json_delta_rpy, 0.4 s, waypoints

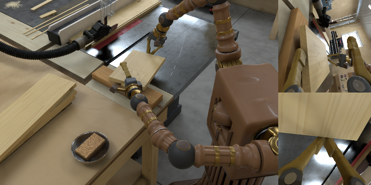R 348 -525 946, 35 -7 -94, 80 -50 33, 0. L 506 -285 1003, 20 -98 -8, -1 -9 100, 100. Camera 562 746 1833, -9 -73 -67, -99 13 -1

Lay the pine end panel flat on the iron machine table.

{"right": {"position": {"x": -27.0, "y": -44.8, "z": 1.5}, "rotation": {"roll": 0.4, "pitch": -0.9, "yaw": 8.7}}, "left": {"position": {"x": -85.4, "y": -45.6, "z": -0.1}, "rotation": {"roll": -2.8, "pitch": 1.4, "yaw": -5.2}}}
